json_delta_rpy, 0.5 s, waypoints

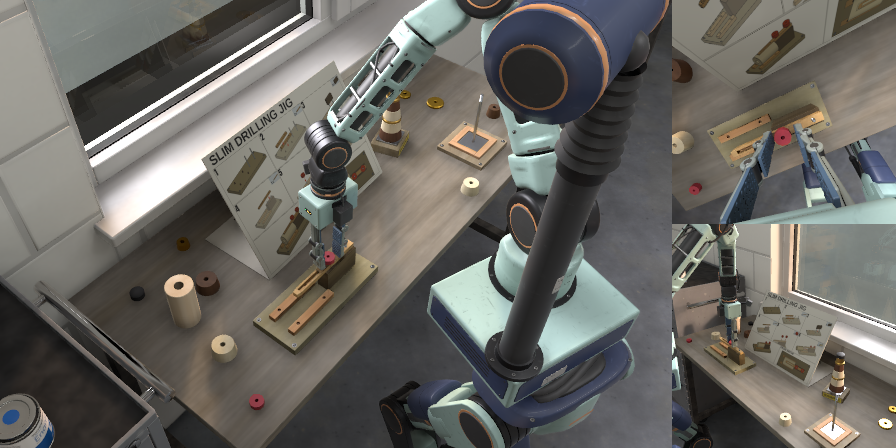R 332 231 110, 0 0 -100, 19 -98 0, 37. Base. Camera -426 661 1135, 59 -35 -73, -51 -86 0

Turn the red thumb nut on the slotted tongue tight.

{"arm": {"position": {"x": -0.5, "y": 0.7, "z": -0.8}, "rotation": {"roll": 0.0, "pitch": 0.0, "yaw": 41.0}, "grip": 0.14}}
